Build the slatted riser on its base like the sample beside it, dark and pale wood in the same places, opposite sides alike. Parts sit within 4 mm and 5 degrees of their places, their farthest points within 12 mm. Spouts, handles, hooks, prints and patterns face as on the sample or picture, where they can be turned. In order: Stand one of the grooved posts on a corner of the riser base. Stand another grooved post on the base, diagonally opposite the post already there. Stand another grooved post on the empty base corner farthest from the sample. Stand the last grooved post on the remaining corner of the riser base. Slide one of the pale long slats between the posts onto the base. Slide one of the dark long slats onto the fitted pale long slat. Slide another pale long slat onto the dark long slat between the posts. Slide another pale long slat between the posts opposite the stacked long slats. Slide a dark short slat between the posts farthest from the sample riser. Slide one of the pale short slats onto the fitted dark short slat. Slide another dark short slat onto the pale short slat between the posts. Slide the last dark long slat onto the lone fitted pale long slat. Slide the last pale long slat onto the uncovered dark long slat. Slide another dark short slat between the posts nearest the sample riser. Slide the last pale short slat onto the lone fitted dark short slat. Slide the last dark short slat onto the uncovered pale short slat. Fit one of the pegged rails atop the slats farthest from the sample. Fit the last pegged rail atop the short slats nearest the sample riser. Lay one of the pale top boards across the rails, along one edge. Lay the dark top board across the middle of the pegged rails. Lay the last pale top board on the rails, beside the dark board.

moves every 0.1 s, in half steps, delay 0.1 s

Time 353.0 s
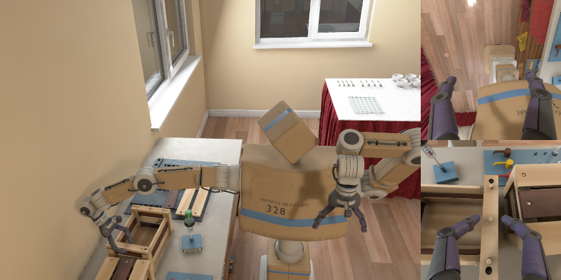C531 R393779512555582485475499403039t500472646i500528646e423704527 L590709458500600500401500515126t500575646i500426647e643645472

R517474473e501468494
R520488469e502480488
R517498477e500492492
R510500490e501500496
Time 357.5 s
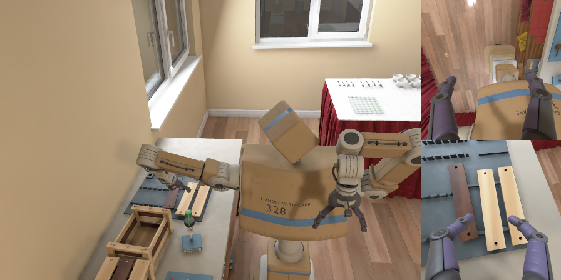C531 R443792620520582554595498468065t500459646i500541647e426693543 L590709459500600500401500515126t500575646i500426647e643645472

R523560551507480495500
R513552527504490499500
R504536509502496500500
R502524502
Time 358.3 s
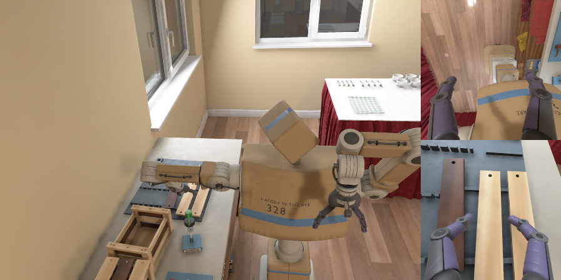C531 R446805627517579559597496478065t500459646i500541647e425710546 L590709458500600500401500515126t500575646i500426647e643645472

hold
R502498500
hold
R500500500
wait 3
R499510504500502498500
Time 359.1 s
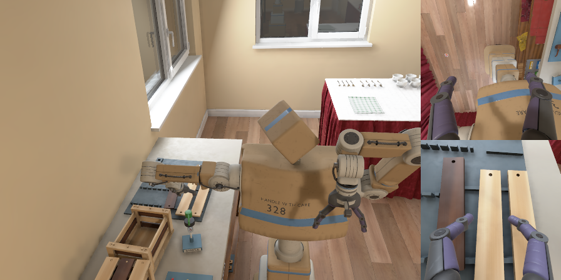C531 R446805627517579559597496478065t500459646i500541647e425710546 L590709459500600500401500515126t500575646i500426647e643645472

R497524506
R497528504
R500524502
R502516502
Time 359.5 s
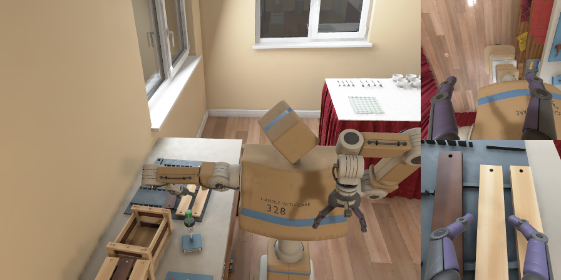C531 R445810627518579559597495477065t500459646i500541647e425714547 L590709459500600500401500515126t500575646i500426647e643645472

R502510500
hold
hold
R502498502
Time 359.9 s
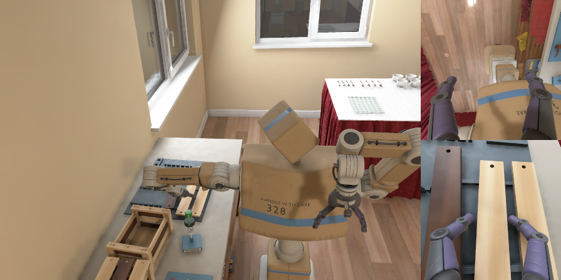C531 R445813627518579559597495477065t500459646i500541647e426717547 L590709458500600500401500515126t500575646i500426647e643645472

hold
Rt500506500i500494500
R506496501502500500500t500512500i500488500
R508496502t500512500i500488500
R506498501t500501500i500499500
Rt500510497i500483496
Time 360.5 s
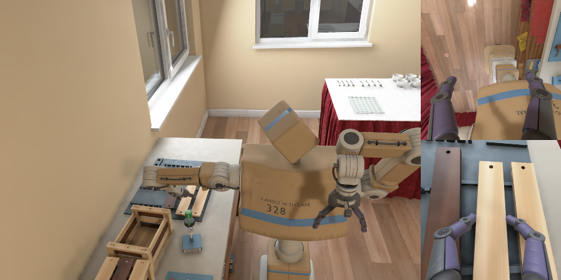C531 R446812627518578559597496477052t500466647i500535647e426717547 L590709458500600500401500515126t500575646i500426647e643645472

R504492501t500522492i500466488
R502486500t500531488i500456481
R502478500t500530489i500457482
R502476500t500531489i500455481
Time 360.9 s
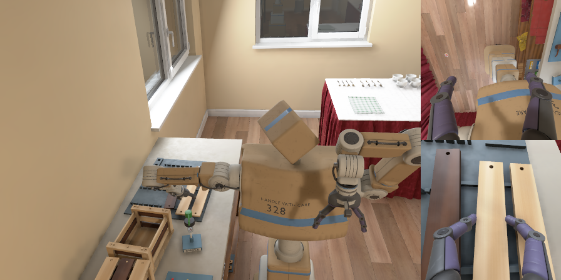C531 R446811627518579559597495477049t500468645i500534646e426715547 L590709459500600500401500515126t500575646i500426647e643645472

R502478502
R502482502
R502488502
R502494500
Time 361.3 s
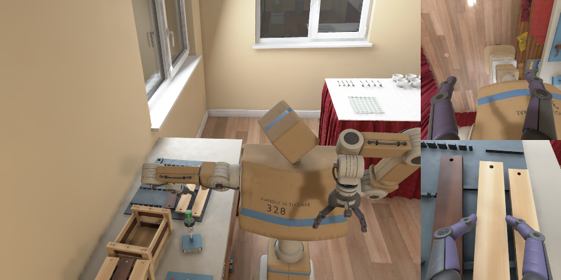C531 R446807627518578559597496477049t500468645i500534646e425712547 L590709459500600500401500515126t500575646i500426647e643645472

hold
hold
R502476498
R501452496
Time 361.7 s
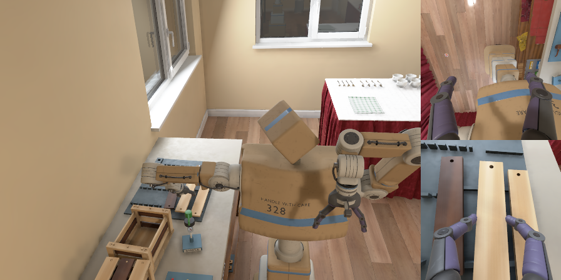C531 R446806627518578559597495477049t500468645i500534646e425711546 L590709459500600500401500515126t500575646i500426647e643645472

R499426485
R497410471e501412472
R493402450e509394455
R487400428
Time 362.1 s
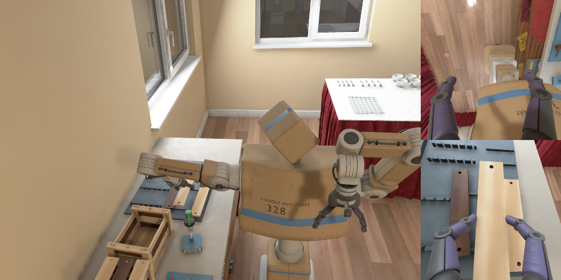C531 R445788621517578559597496477049t500468645i500534646e426692540 L590709459500600500401500515126t500575646i500426647e643645472

R483406409500502500500
R481416399
R480428390
R479442386
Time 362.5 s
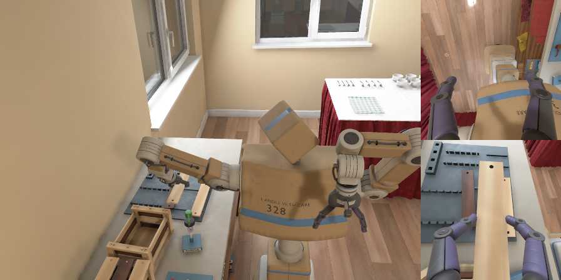C531 R441771600517578560597496476049t500468645i500534646e434669526 L590710458500600500401500515126t500575646i500426647e643645472

R476450379500504498500
R477458377
R478470380e548464450
R478478380e535460511
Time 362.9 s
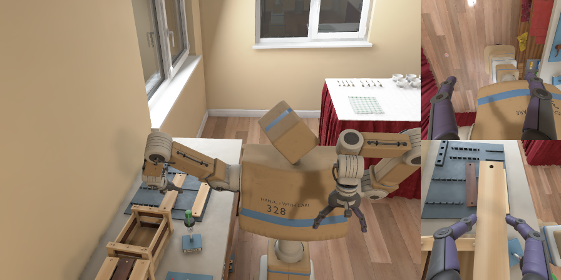C531 R435762574519578560597496475049t500468645i500534646e446659511 L590710458500600500401500515126t500575646i500426647e643645472

R475488375498504500500e513472539
R473496375e490500533
R476512379e469528514
R482528395e457546502
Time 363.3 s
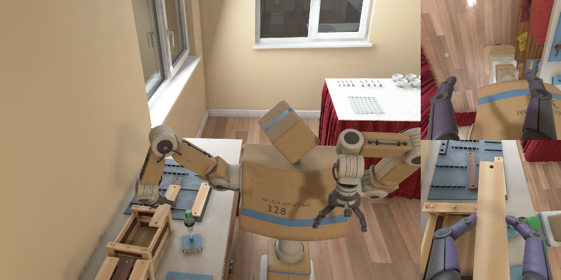C531 R430761551519578559597496474049t500468645i500534646e447655516 L590709459500600500401500515126t500575646i500426647e643645472

R488540424e454554497
R494544458500502502500e458554498
R498538481e470542498
R501528494
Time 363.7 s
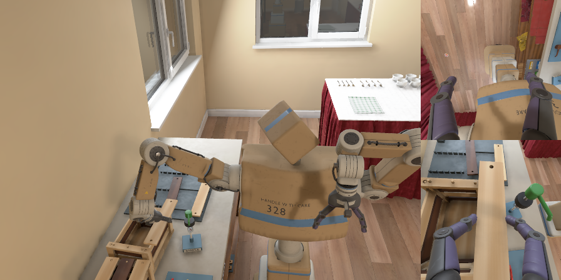C531 R428770536520578560596496473049t500468645i500534646e437668516 L590709458500600500401500515126t500575646i500426647e643645472

R504516501498500500500
R504510503
R502506502
R502504502
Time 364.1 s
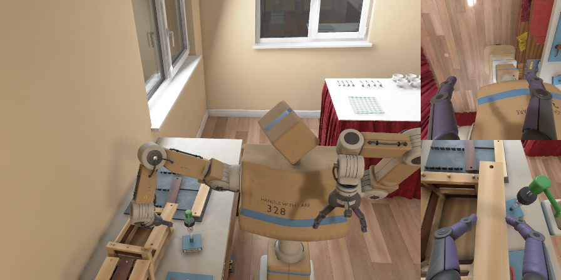C531 R428774536520578559596496473049t500468645i500534646e435670516 L590709458500600500401500515126t500575646i500426647e643645472

hold
R502500502
hold
R502498500
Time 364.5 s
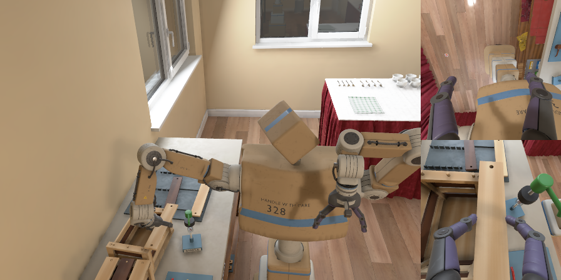C531 R427774536520578559596496473049t500468645i500534646e435671516 L590709458500600500401500515126t500575646i500426647e643645472

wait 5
R504496503
hold
hold
R489498506
R472500509
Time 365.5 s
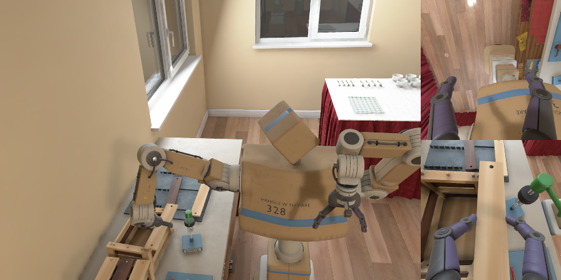C531 R427774536520578559596496473049t500468645i500534646e435671516 L590709458500600500401500515126t500575646i500426647e643645472

R461502511500502500500
R457502510
R464502509500500502500
R474502507
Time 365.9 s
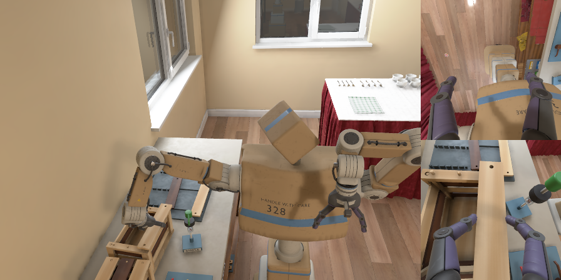C531 R418776538521578559596496472049t500468645i500534646e433674514 L589709458500600500401500515126t500575646i500426647e643645472

R489502506
R497504504
hold
hold
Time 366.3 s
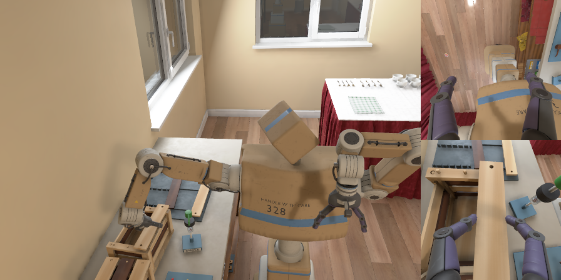C531 R416777539520578559596496472049t500468645i500534646e433676514 L590709458500600500401500515126t500575646i500426647e643645472

hold
R504500501
R504504501
R502506500
R502506500
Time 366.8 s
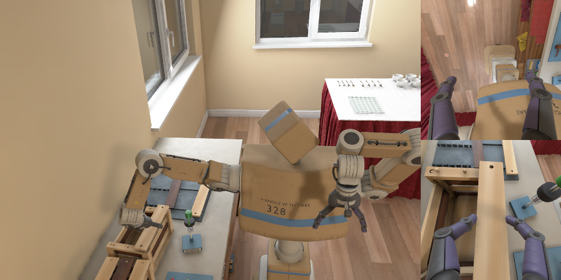C531 R416778539520578559596496472049t500468645i500534646e432677514 L590709458500600500401500515126t500575646i500426647e643645472

R504506501
R502496502
R502492502
hold
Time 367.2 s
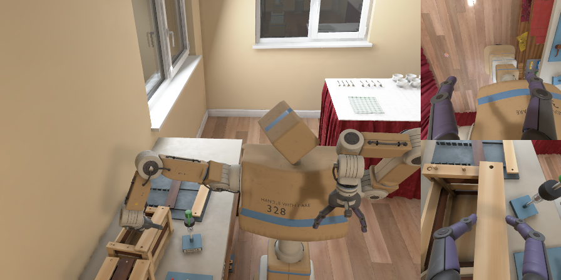C531 R416779539520578559596496473049t500468645i500534646e432677514 L590709458500600500401500515126t500575646i500426647e643645472

hold
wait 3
R502498500
R502500500
R502502502
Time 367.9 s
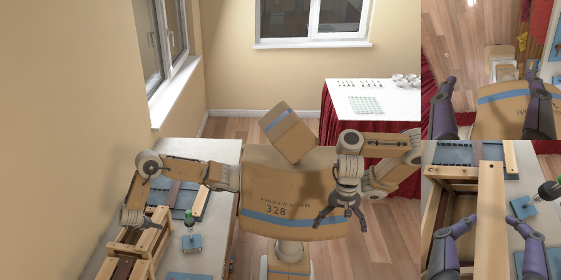C531 R416779538520578559596496473049t500468645i500534646e432677513 L590709458500600500401500515126t500575646i500426647e643645472

R502502502
R502502500
hold
R504498501
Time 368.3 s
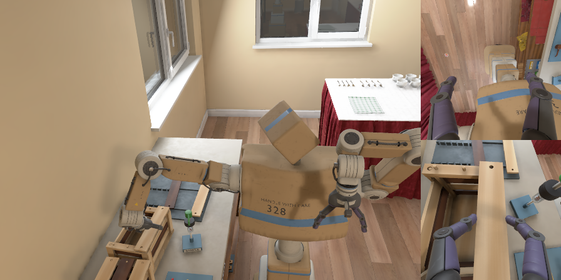C531 R416780538520578559596496472049t500468645i500534646e432678513 L590709458500600500401500515126t500575646i500426647e643645472

R506498501
R506500503
R505502505
R503502507
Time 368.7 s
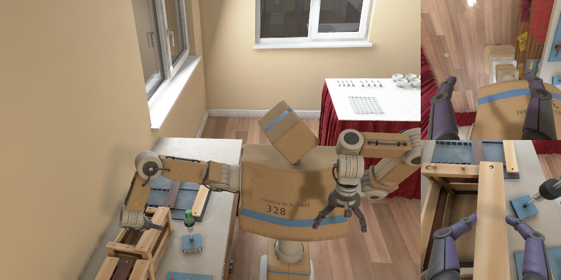C531 R416780538520578559596496472049t500468645i500534646e432678514 L590709458500600500401500515126t500575646i500426647e643645472

R501500506
R497502504
R496500501
R496500499
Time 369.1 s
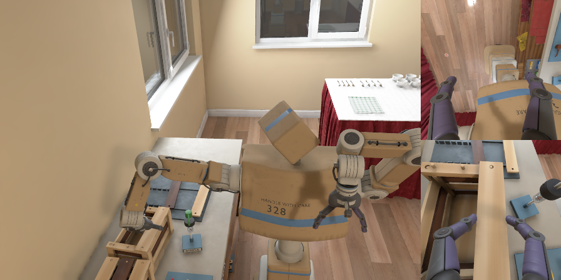C531 R416781539520578559596496472049t500468645i500534646e431679513 L590709458500600500401500515126t500575646i500426647e643645472

R498500498
R503500496
R505502497
R507500497
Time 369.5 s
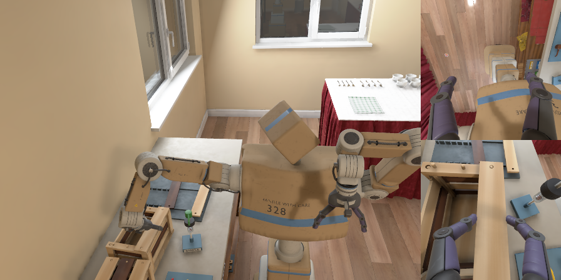C531 R416781538520578559596496472049t500468645i500534646e431679513 L590709458500600500401500515126t500575646i500426647e643645472

R508500500
R506500501
R504500503
R502502502
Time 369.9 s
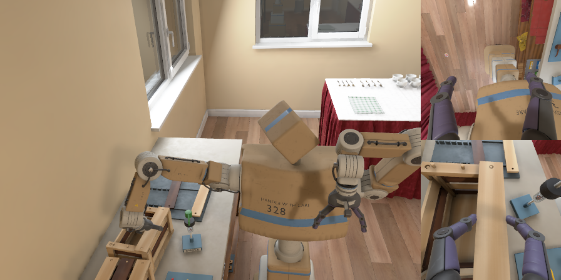C531 R416780538520578559596496472049t500468645i500534646e431679513 L590709458500600500401500515126t500575646i500426647e643645472

hold
hold
hold
R502500502
R501500504
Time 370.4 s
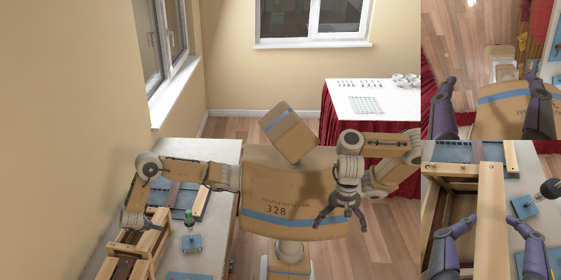C531 R416780538520578559596496472049t500468645i500534646e431679513 L590709458500600500401500515126t500575646i500426647e643645472

hold
R503500505
hold
hold
hold
R502496502
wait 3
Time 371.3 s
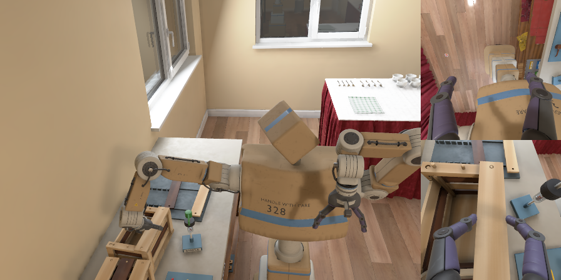C531 R416780539520578559596496472049t500468645i500534646e431679514 L590709458500600500401500515126t500575646i500426647e643645472

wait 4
R504500503t500521494i500466489
R502502502t500506499i500489498
Rt500499500i500501500
Rt500497500i500503500
Rt500494500i500504500
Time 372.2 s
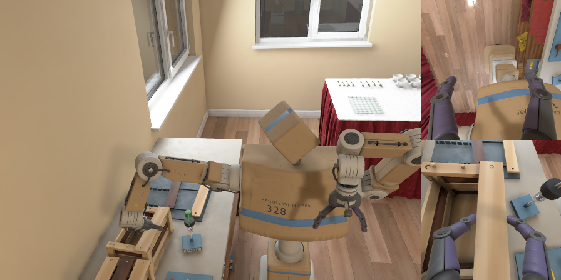C531 R416781539520578559596496472053t500466646i500536646e431679513 L590709458500600500401500515126t500575646i500426647e643645472

Rt500492500i500506500
Rt500494500i500506500
Rt500495500
R504494501i500502500
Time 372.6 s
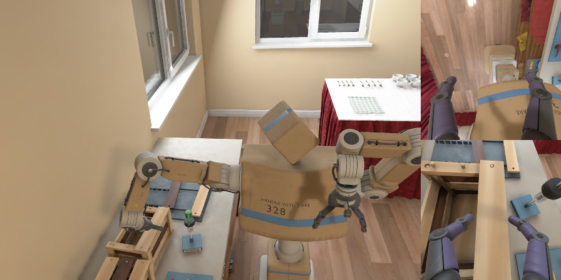C531 R416781539520578559596496472068t500458645i500542646e431679514 L590709458500600500401500515126t500575646i500426647e643645472

R504492501
R504494501
hold
hold
R504494503t500502500i500498500
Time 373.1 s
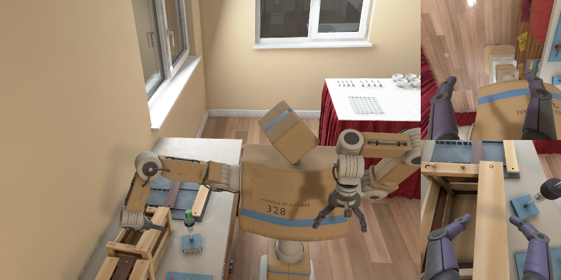C531 R416781539520578559596496472070t500457646i500543646e431679514 L590709458500600500401500515126t500575646i500426647e643645472

R503476505t500503500i500495500
R504456511t500507500i500489500
R507448540t500503500i500496500
R510454575500498500500t500499500i500502500
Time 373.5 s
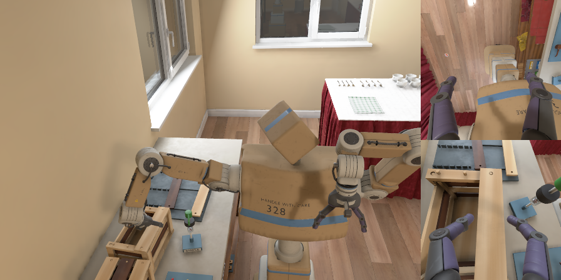C531 R416773542520578559596496473057t500462646i500536646e434673517 L590709458500600501401500515126t500575646i500426647e643645472

R512470606500494500500
R515486625500492502500
R515500633500492502500e507484550
R515508633502494502500
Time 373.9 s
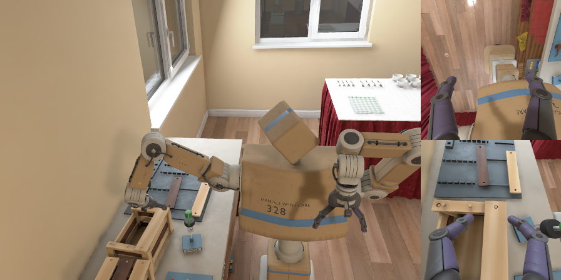C531 R419771567517579559597496477064t500459646i500540646e436666529 L590709459500600500401500515126t500575646i500426647e643645472

R515514633502494502500
R515520633502492502500
R515524633502492502500
R515528631502492502500
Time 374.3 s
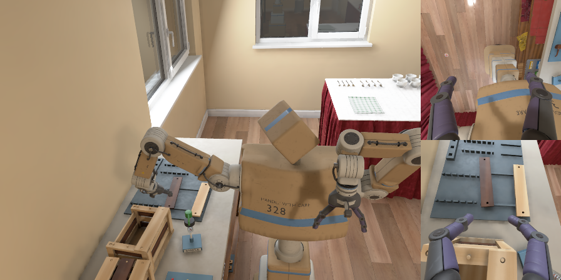C531 R422776595513579560598497482064t500459646i500540646e435670539 L590709458500600501401500515126t500575646i500426647e643645472

R516534629500492502500
R514538629500492502500
R514546629501492504500
R512550616
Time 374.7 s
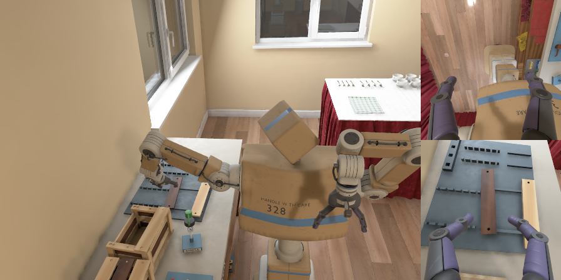C531 R425784622510579560599498486064t500459646i500540646e430682549 L590709459500600501401500515126t500575646i500426647e643645472

R506546587502494502500e474602507
R498534553502494502500e474610479
R505530540502496502500e480612476
R511532537
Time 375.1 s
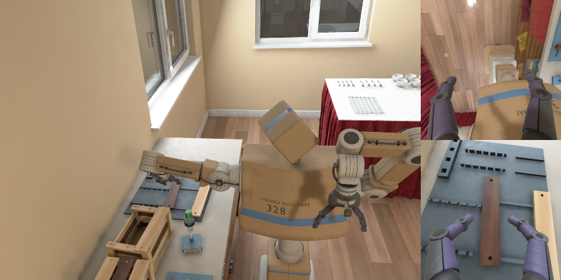C531 R425793636507579561599499490064t500459646i500540646e425705547 L590709459500600500401500515126t500575646i500426647e643645472

R508538530500498500500
R504544521
R504536513
R503524505e504520509
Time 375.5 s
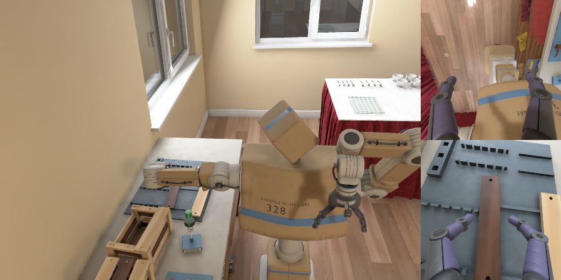C531 R426802641507579561599499490064t500459646i500540646e427719549 L590709459500600500401500515126t500575646i500426647e643645471

R502512500e502504509
R502504500
hold
hold
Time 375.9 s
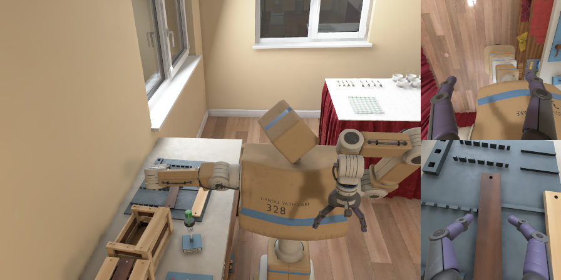C531 R426804641507579561600499490064t500459646i500540646e427720550 L590709459500600500401500515126t500575646i500426647e643645471

hold
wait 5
R500514500500498502500
R500530502
R499532504e508522514
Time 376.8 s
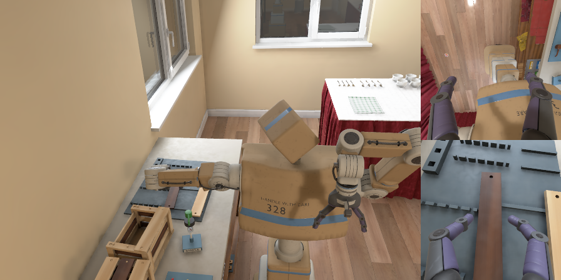C531 R426807641506579561600500491064t500459646i500540646e428722551 L590709459500600500401500515126t500575646i500426647e643645471

R502528502e506514511
R502518500e504508511
R502510498
R502502500
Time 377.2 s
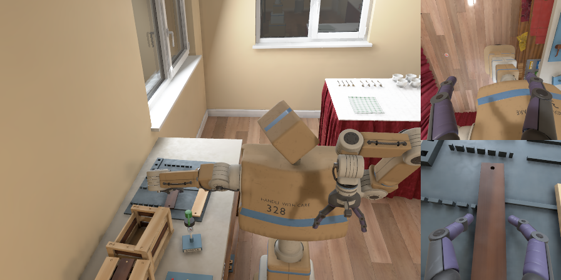C531 R426812641506579561600500491064t500459646i500540646e429724553 L590709459500600500401500515126t500575646i500426647e643645472

hold
hold
hold
Rt500512500i500488500
hold
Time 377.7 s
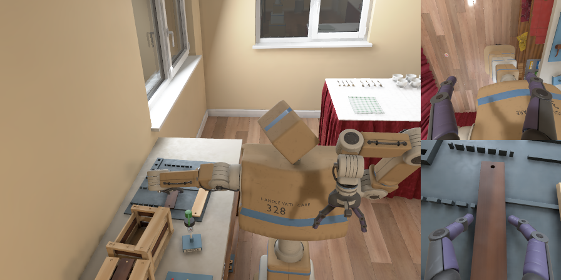C531 R426813641506579561600500491064t500460646i500540646e429724553 L590709459500600500401500515126t500575646i500426647e643645472

Rt500512500i500488500
Rt500504499i500492498
Rt500515496i500474493
Rt500526491i500459484
R502494500t500530489i500457482
R504488503t500532489i500455481
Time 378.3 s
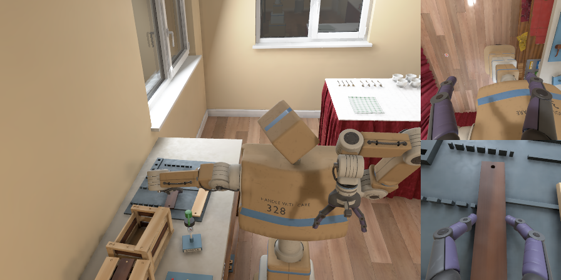C531 R426813641506579561600500491050t500467646i500533646e429724553 L590709459500600500401500515126t500575646i500426647e643645472

R504482503
R504476501t500531489
R502476500
R500478500
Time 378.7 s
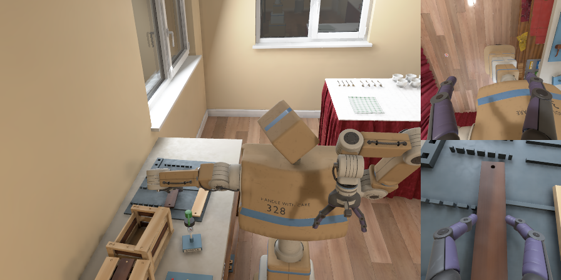C531 R426809641506579561600500491049t500468646i500533646e428722552 L590709459500600500401500515126t500575646i500426647e643645472

R502486500
R502492500
hold
hold
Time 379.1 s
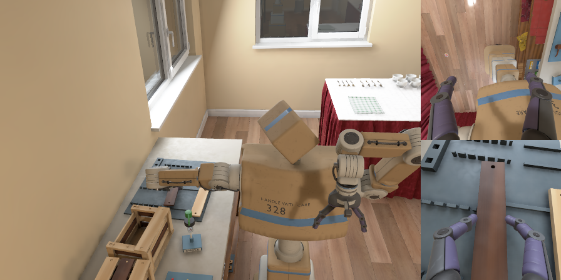C531 R426807641506579561600500491049t500468646i500533646e428721552 L590709459500600500401500515126t500575646i500426647e643645472

hold
R502474498
R501450494
R498426479
R497408461498502500500
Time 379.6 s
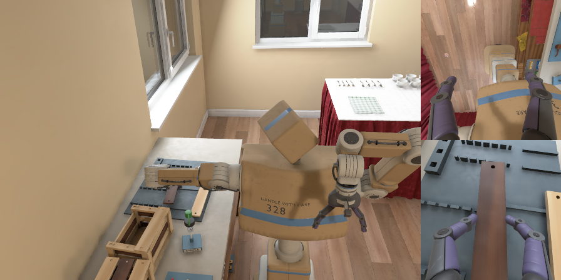C531 R426801640505579561600500491049t500468646i500533646e426713549 L590709459500600500401500515126t500575646i500426647e643645472

R494402436498504500500e491392443
R490404415500504500500e501384431
R488416396500504498500e513388421
R486426383498506498500
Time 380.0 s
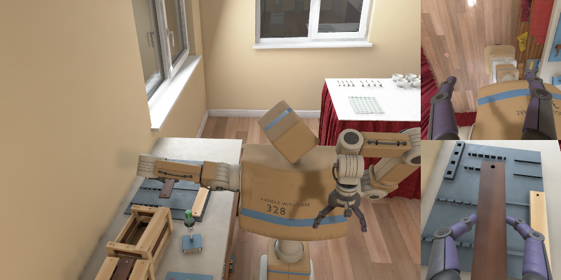C531 R424781625506579561599501489049t500468646i500533646e426689535 L590709459500600500401500515126t500575646i500426647e643645472

R485438379498506498500
R485446377500506498500
R484454373500508498500
R484462371498508500500
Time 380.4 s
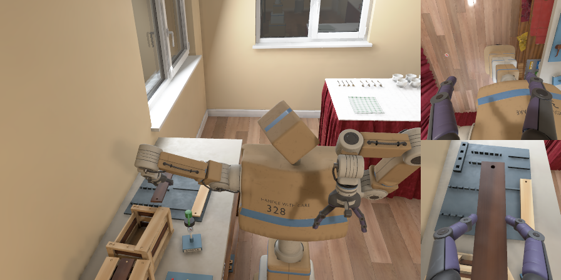C531 R420768599509579561599500486049t500468646i500533646e434672516 L590709458500600500401500515126t500575646i500426647e643645472

R485470369498506500500e546466421
R485476367500506498500
R483484364500508498500
R481492366498508500500e531484465
